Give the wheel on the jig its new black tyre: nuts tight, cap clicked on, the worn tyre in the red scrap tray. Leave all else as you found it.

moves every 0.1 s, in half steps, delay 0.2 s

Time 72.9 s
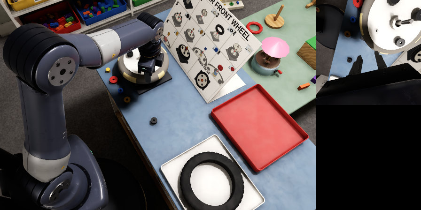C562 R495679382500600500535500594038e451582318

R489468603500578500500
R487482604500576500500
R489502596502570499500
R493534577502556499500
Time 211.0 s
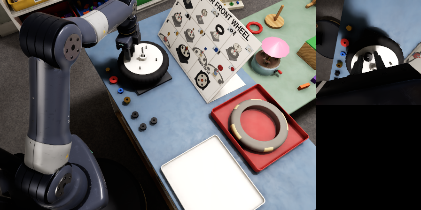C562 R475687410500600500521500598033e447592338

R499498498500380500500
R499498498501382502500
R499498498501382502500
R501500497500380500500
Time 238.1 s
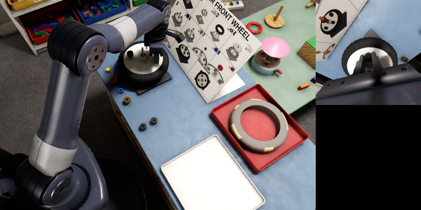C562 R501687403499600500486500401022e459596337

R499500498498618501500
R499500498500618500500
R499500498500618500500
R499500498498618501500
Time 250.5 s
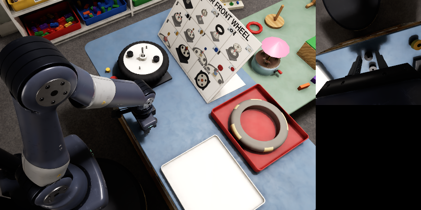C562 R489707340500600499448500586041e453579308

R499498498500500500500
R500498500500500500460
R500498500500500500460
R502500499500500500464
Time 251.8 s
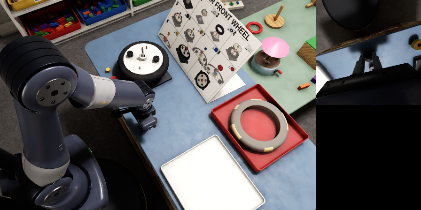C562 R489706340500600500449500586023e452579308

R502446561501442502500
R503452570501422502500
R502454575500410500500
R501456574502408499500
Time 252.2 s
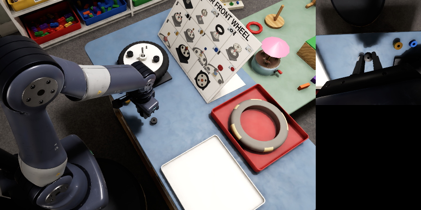C562 R489697348500600500429500570023e448577307

R502458573503410501500
R502460573501410502500
R502460573501410502500
R502460573503410501500
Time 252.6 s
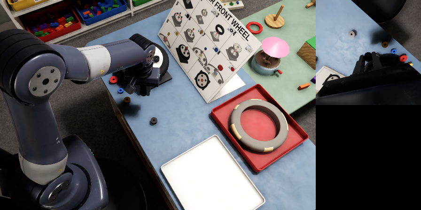C562 R489686367500600500400500501023e447578311

R504460574503408501500
R502460575503408501500
R502462575503408501500
R502464575502410499500
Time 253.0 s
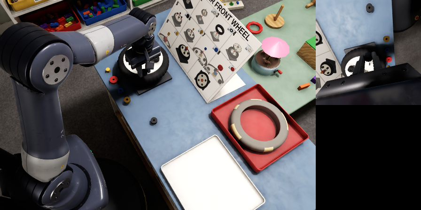C562 R490678381500600500416499445023e448581318

R504468574502410499500
R503474577501410502500
R504484582501410502500
R502494583503414501500
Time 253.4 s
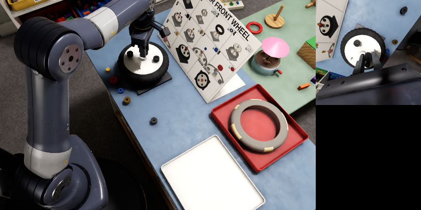C562 R490671398500600500471500404023e450586328

R501516571503432501500
R502534554502454499500
R501538531502474499500
R499530510
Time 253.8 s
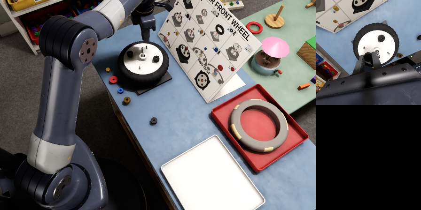C562 R491671417499600499534500406023e454597341

R499516498
hold
R499498498
hold
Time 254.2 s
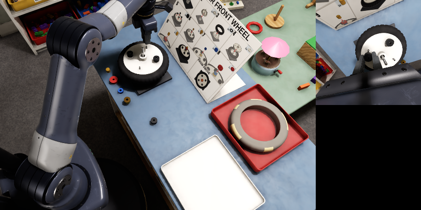C562 R491677420500600500541500409023e455601345

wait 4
R499496496
hold
hold
hold
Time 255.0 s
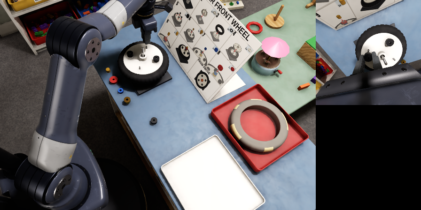C562 R491677420500600500541500409023e455601345

R501500497
R501506497
R499510496
R499510496
R501508497
R499508498
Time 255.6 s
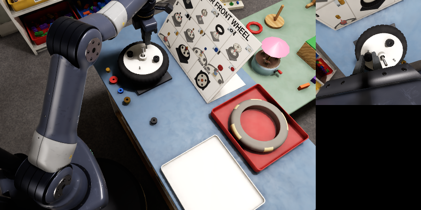C562 R491678419500600500541500409023e455601345

R499508498
R499508498
R501508497
R499510496
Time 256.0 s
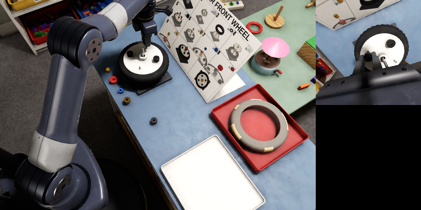C562 R491681419500600500541500409023e455601345

R498510497
R499510498
R499508498
R501508497
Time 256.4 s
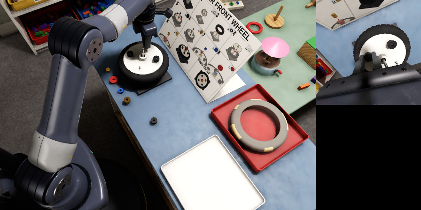C562 R491683419500600500541500409023e455602345

R501510497
R501510497
R498506497
R498502497
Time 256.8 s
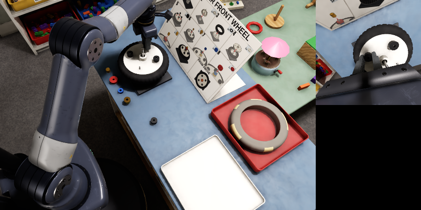C562 R491685419500600500541500409023e455602346

hold
hold
R499500496498548501500
R499500496498598501500
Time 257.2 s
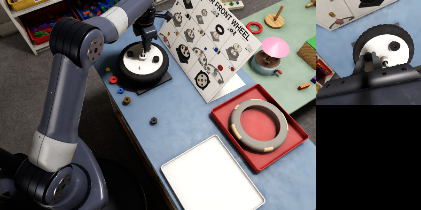C562 R491686419500600500541500409023e455603346

R499500496500616500500
R499500496498622501500
R499500496498622501500
R499500496497620499500
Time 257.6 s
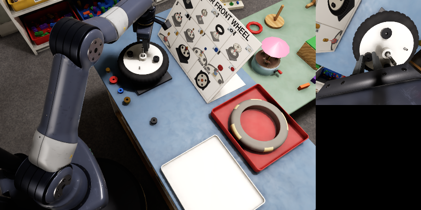C562 R491686419500600501475501403023e455602346

R499500496497618499500
R498500497497618499500
R498500497498620501500
R498500497498618501500
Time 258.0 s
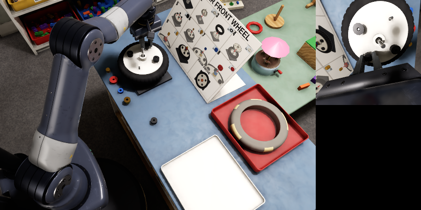C562 R491686420500600501414500449023e455602346

R498500497498620501500
R498500497498620501500
R498500497498618501500
R498500497498620501500
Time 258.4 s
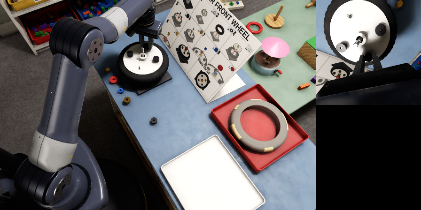C562 R491686419501600501411500545023e455602346

R498500497498618501500
R498500497498620501500
R498500497498618501500
R498500497498620501500
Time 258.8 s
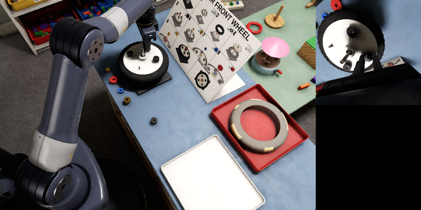C562 R491686419501600500478500598023e455603346

R498500497498620501500
R498500497498620501500
R498500497498620501500
R498500497498620501500
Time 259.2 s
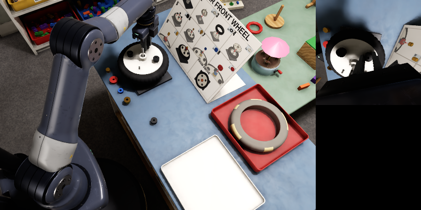C562 R491686419500600500553500585023e455603346

R498500497498618501500
R498500497498612501510
R498500497498570501500
R499498498500524500500
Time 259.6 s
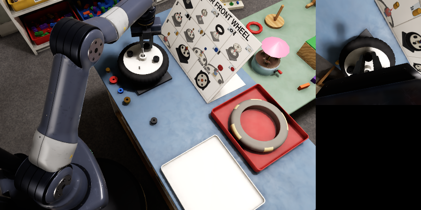C562 R491687419500600500600500501024e455603346

hold
R499496498500492500500
R499496498501450502500
R499498498501406502500
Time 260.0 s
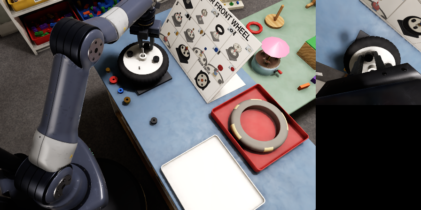C562 R491687419500600500598500482033e455603346

R501498497503386501500
R501498497503378501500
R501496497503380501500
R499498498500382500500
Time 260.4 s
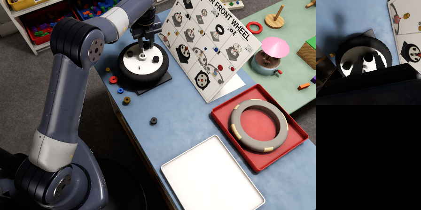C562 R491687419499600500588500548033e456603346

R499498498500382500500
R499498498501382502500
R499498496503380501500
R499498496503380501500
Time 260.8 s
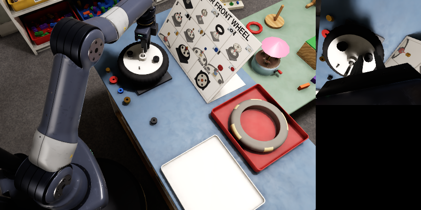C562 R491687419500600500519501598033e456603346

R499498498501382502500
R499498498500380500500
R501498497502380499500
R501496497503382501500
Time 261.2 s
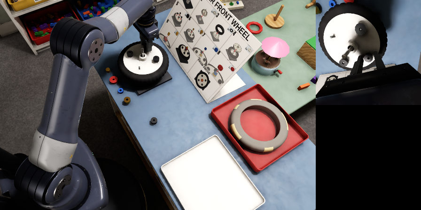C562 R491687419499600500435500576033e456603346

R499498498501382502500
R499498498500382500500
R499498498500380500500
R501498497501382502500
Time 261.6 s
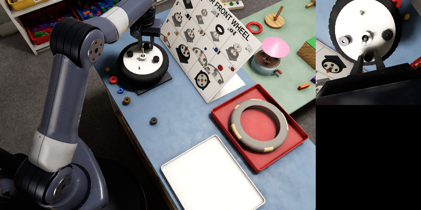C562 R491686419500600500400500497033e456603346

R501498497503384501500
R499498498503382501500
R498498497503380501500
R499498498500380500500
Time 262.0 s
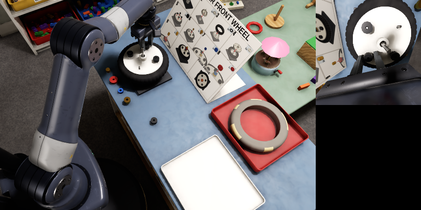C562 R491687419500600500430500428033e456603346

R501498497502382499500
R499498498503388501466
R501496497501428502500
R501498497500476500500
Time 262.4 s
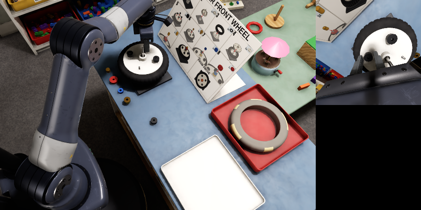C562 R491687419500600500523500403033e455603346

hold
R499500498500508500500
R499500498500550500500
R499500498499594498500
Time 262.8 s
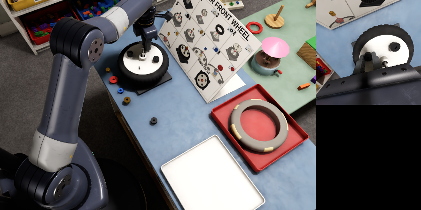C562 R491686419499600500542500409023e456603346

R501500497499614498500
R499500496497620499500
R499500496497618499500
R499500496497620499500
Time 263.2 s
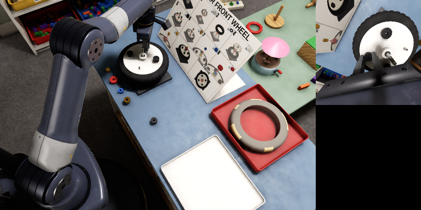C562 R491686419500600500476500403023e456603346

R499500496498618501500
R498500497498618501500
R498500497498620501500
R497500495498620501500
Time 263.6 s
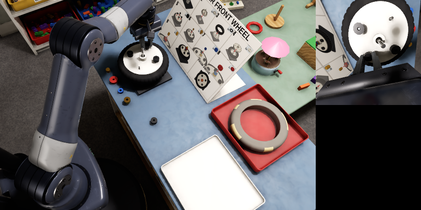C562 R491686420500600501409500458023e455602346

R497500495498618501500
R497500495498618501500
R497500495498618501500
R497500495497618502500
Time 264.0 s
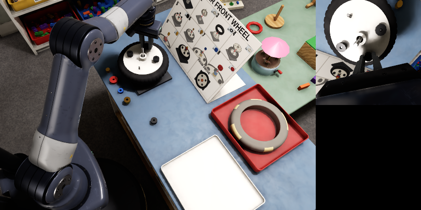C562 R491686420500600501411500545023e455602346

R497500495497618502500
R497500495498618501500
R497500495498618501500
R498500497498618501500
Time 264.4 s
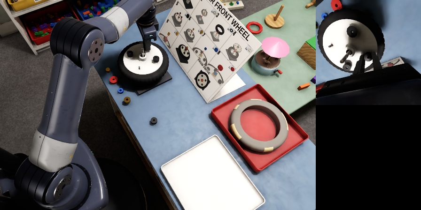C562 R491686419500600501479499598023e456603346

R498500497497620499500
R498500497497618499500
R498500497498618501500
R498500497498618501500
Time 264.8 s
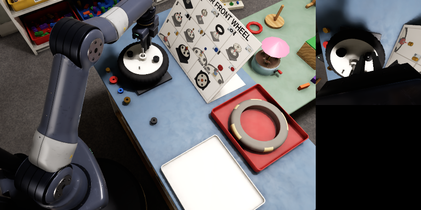C562 R491686419500600500562499578023e455602346

R498500497498618501500
R498500497498612501511
R499500498498570501500
R499498498500528500500
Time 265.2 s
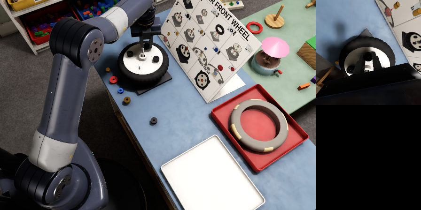C562 R491686419500600500599500513022e455603346

hold
hold
hold
R499498498501450502500
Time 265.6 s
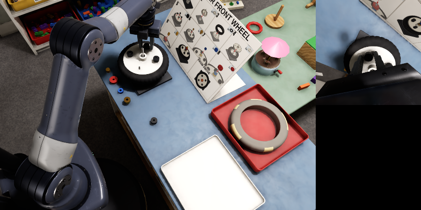C562 R491687419500600500598500481034e455603346

R499498498501400502500
R501498497503382501500
R501498497503380501500
R501498497502380499500
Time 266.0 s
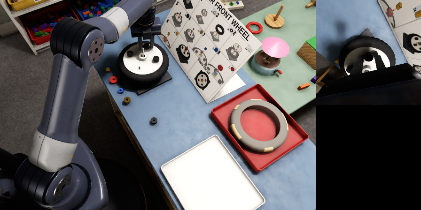C562 R491687419499600500599501516034e456603346

R499498498500380500500
R499498498501380502500
R499498498501382502500
R501498497503380501500
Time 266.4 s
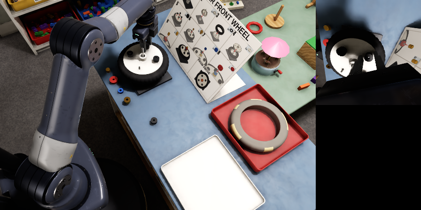C562 R491687419500600500549500587034e455603346

R499498498503380501500
R501498497500380500500
R499498498500380500500
R499498498503380501500
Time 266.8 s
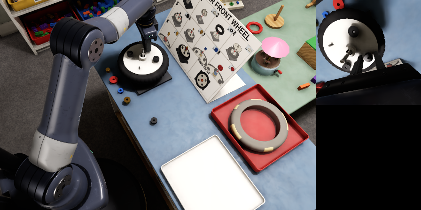C562 R491687419500600500453500588034e456603346

R501498497503384501500
R501498497500382500500
R499498498500382500500
R499498498501382502500
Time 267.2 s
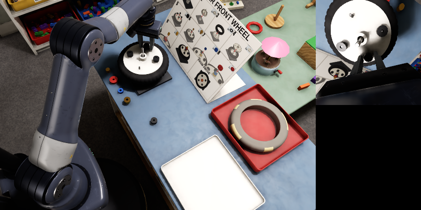C562 R491687419500600500402500519034e456603346

R499498496503382501500
R501498497503382501500
R499496498502380499500
R499498498500380500500
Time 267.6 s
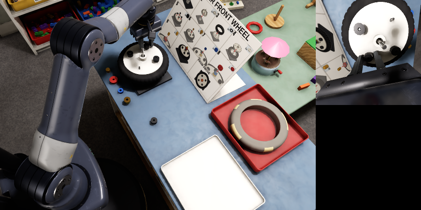C562 R491687419499600500416500445034e456603346

R499498498501378502500
R501500497501380502500
R501498497503388501466
R498498497502430499500
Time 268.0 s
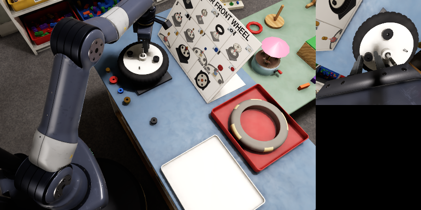C562 R491687419499600500502500400034e456603346

R499496498502476499500
hold
R501498497500508500500
R501498497500550500500
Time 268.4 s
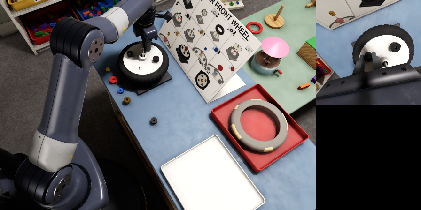C562 R491687419500600500543500410023e456603346

R498498497500594500500
R498498497499616498500
R498498497497620499500
R499498496497618499500
